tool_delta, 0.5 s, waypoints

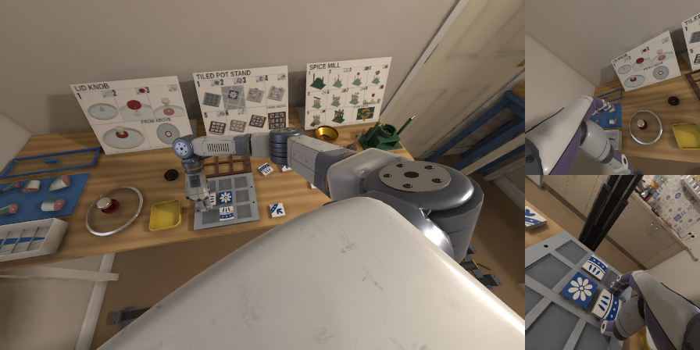R -212 627 290, 0 100 0, 17 0 -99, 47, tips 15 14 124, 24 77 126, 7 77 126, -10 43 56, -22 42 51. L -496 213 159, 0 100 0, 57 0 -82, 96, tips 15 12 123, 21 -106 124, 4 -106 125, -13 -107 122, -28 -104 102. Base. Head -35 57. Camera 661, 0 84 54, 100 0 0

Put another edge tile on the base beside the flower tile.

R500500500500501501513t500492500i500508500m500509500r500499502l501499501 L500499501 B500500500
